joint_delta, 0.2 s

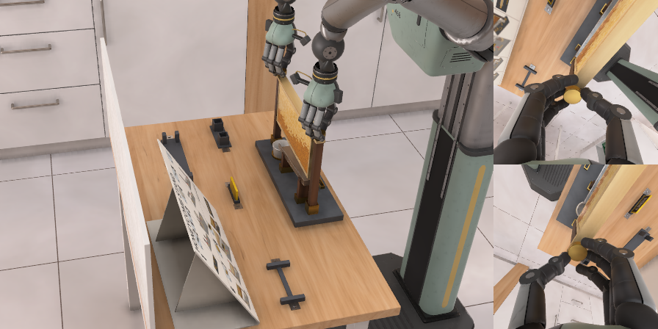R joints 115 51 -118 135 -73 5 135, 387 -232 287, 0 0 -100, 82 58 0, 21, tips 0 -16 143, 23 17 146, 0 22 147, -23 6 142. L joints 126 19 -130 130 -49 11 -135, 387 98 285, 0 0 -100, -85 -53 0, 21, tips 0 16 143, 23 -5 142, 0 -23 147, -23 -16 146. Torso joints 853. Base. Camera 986 1497 1266, -23 -78 -59, -97 26 3

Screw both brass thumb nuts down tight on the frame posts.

R499504505506497500768485t500518492i500490496m500479492r500500500 L519486482506524505240486t500481491i500500500m500520493r500511496 T499 B500500500
